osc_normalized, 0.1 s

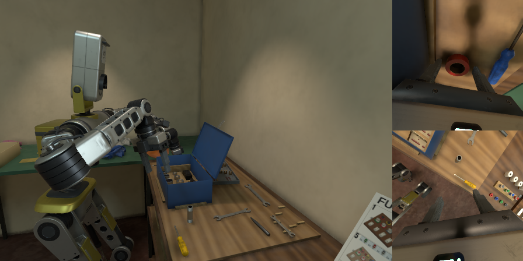R 364 -240 254, 26 0 -97, 83 -50 23, 70. L 433 350 33, 25 6 -97, -24 97 0, 74. Base. Camera 445 -959 549, 6 97 -22, 100 -6 2

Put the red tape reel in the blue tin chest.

[0.000, 0.000, 0.000, 0.000, 0.000, 0.000, -0.27, 0.000, 0.000, 0.000, 0.000, 0.000, 0.000, 0.38, 0.000, 0.000, 0.000]
